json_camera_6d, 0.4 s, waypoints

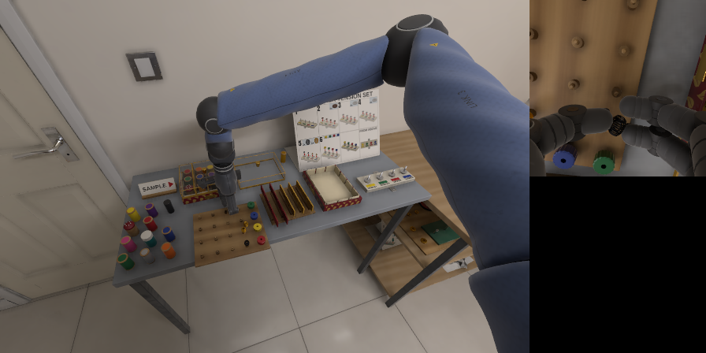R -126 105 784, -1 73 68, -37 -64 68, 7, tips 0 -17 158, 15 11 159, -15 15 160. Base. Head 4 43. Camera 654, 0 -72 -69
{"arm": {"position": [-0.126, 0.105, 0.784], "rotation": [-0.929, 0.246, -0.278, -0.371, -0.638, 0.675], "gripper": 0.007, "thumb": [0.000, -0.017, 0.158], "index": [0.015, 0.011, 0.159], "middle": [-0.015, 0.015, 0.160]}, "base": [0.000, 0.000, 0.000], "head": [0.073, 0.755]}

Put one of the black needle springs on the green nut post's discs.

{"arm": {"position": [-0.125, 0.077, 0.759], "rotation": [-0.925, 0.259, -0.277, -0.379, -0.637, 0.671], "gripper": 0.004, "thumb": [0.000, -0.015, 0.157], "index": [0.015, 0.010, 0.159], "middle": [-0.015, 0.012, 0.159]}, "base": [0.000, 0.000, 0.000], "head": [0.072, 0.754]}
